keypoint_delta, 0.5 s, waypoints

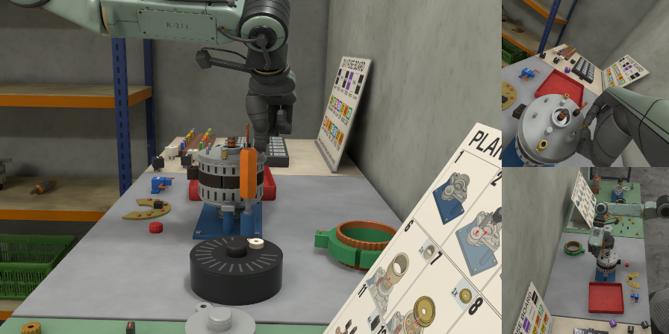R 26 187 852, 1 100 5, 18 -5 98, 0, tips 22 44 128, 25 68 130, 8 52 78, -13 50 69. Base. Camera 323, 0 25 97, 100 -2 0

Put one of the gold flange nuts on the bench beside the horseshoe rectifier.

R500476500498501495500500504t500503498i500496498m500502499r500500499 B500500500
